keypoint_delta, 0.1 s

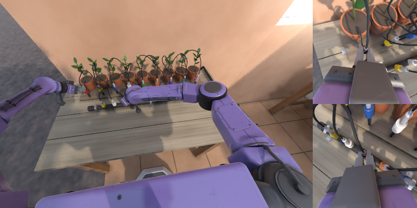R -206 584 439, -50 77 41, 63 0 77, 12. L -493 552 509, 21 76 61, 95 0 -32, 12. Base. Camera 658, 0 82 58, 100 0 0

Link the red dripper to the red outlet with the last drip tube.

R500498500488500486511500514 L499498501518500492485501505 B500500500
